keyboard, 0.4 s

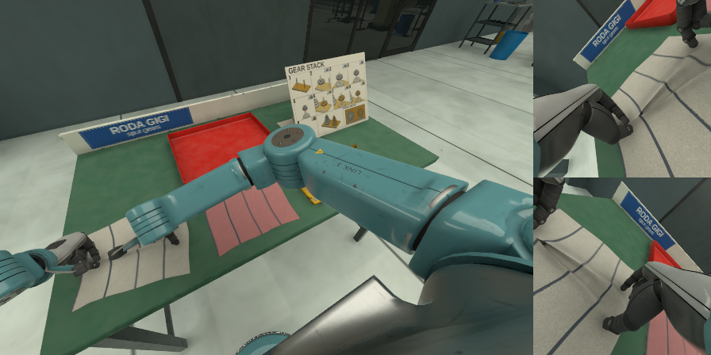R -266 507 268, 0 100 0, -44 0 90, 41, tips 15 8 125, 15 84 125, 6 43 73. L -439 509 181, 0 100 0, 44 0 -90, 0, tips 16 -36 123, 17 -52 123, 6 -45 63. Base. Camera 522, 0 73 68, 100 0 0

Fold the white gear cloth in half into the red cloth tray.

R> x34 thumb 1 13 -2 index 1 -12 -2 middle 0 0 -3 L> r1 thumb 0 -1 0 index 0 1 0
